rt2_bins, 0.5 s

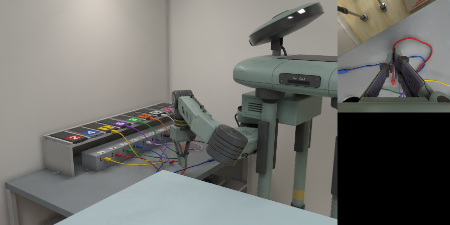R 433 170 49, 0 0 -100, 37 93 0, 2. Base. Camera -457 1178 570, 67 -70 -23, -73 -69 -2

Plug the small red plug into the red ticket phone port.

0 125 129 110 128 128 125 211 128 128 128
